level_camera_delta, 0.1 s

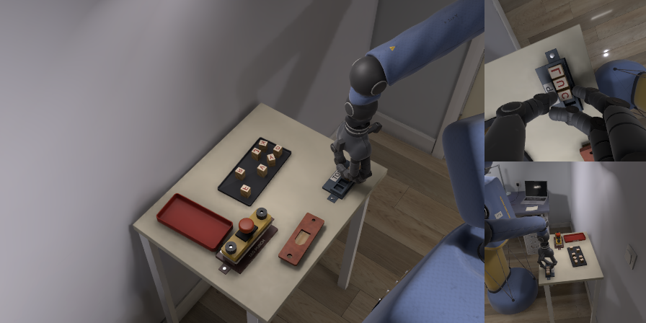R 250 1247 971, -2 100 0, 47 1 -89, 6, tips 0 -25 177, 15 22 178, -15 -15 154. Camera 1294, -2 77 63, 100 3 0

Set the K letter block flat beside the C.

R501495500500500500499t500500500i500500500m500500499
